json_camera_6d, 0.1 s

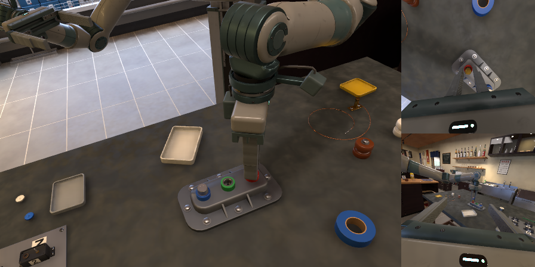R -335 -255 693, 86 31 -40, -50 63 -60, 128. L 99 62 531, 11 75 65, -26 65 -71, 29. Camera 465, -11 -75 -65
{"right": {"position": [-0.335, -0.255, 0.693], "rotation": [-0.067, -0.716, -0.695, -0.499, 0.627, -0.598], "gripper": 0.128}, "left": {"position": [0.099, 0.062, 0.531], "rotation": [0.960, 0.086, -0.266, -0.256, 0.653, -0.713], "gripper": 0.029}}

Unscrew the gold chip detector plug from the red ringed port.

{"right": {"position": [-0.335, -0.255, 0.693], "rotation": [-0.067, -0.717, -0.694, -0.499, 0.626, -0.599], "gripper": 0.128}, "left": {"position": [0.099, 0.063, 0.531], "rotation": [0.633, 0.450, -0.630, -0.766, 0.483, -0.425], "gripper": 0.029}}
